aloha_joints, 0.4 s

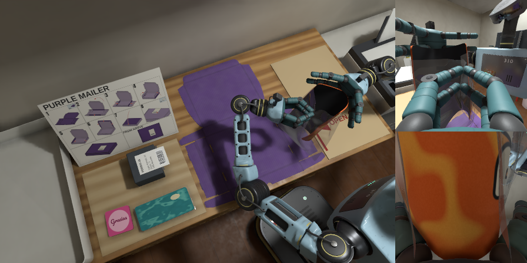R joints 93 65 -76 120 -11 35 25, 404 -25 324, 2 100 0, -100 2 0, 112, tips 18 -93 114, 19 92 114, -19 93 114, -19 -93 114. L joints 63 16 -39 69 -33 102 -153, 418 11 255, -72 -69 9, -69 72 1, 0, tips 18 10 130, 19 -4 128, -19 -9 130, -19 6 128. Torso joints 544. Base. Camera 310 518 1030, 31 -21 -93, -56 -83 0
[1.091, 0.271, -0.673, 1.205, -0.580, 1.774, -2.677, 0.00, 0.018, 0.010, 0.130, 0.019, -0.004, 0.128, -0.019, -0.009, 0.130, -0.019, 0.006, 0.128, 1.620, 1.138, -1.318, 2.096, -0.191, 0.610, 0.433, 1.00, 0.018, -0.093, 0.114, 0.019, 0.092, 0.114, -0.019, 0.093, 0.114, -0.019, -0.093, 0.114, 0.544, 0.000, 0.000, 0.000]

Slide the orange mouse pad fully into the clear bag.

[1.091, 0.271, -0.673, 1.204, -0.580, 1.774, -2.677, 0.00, 0.018, -0.008, 0.120, 0.019, 0.019, 0.114, -0.019, 0.018, 0.113, -0.019, -0.019, 0.113, 1.615, 1.160, -1.310, 2.095, -0.183, 0.632, 0.428, 1.00, 0.018, -0.095, 0.112, 0.019, 0.094, 0.113, -0.019, 0.094, 0.113, -0.019, -0.094, 0.112, 0.544, 0.000, 0.000, 0.000]
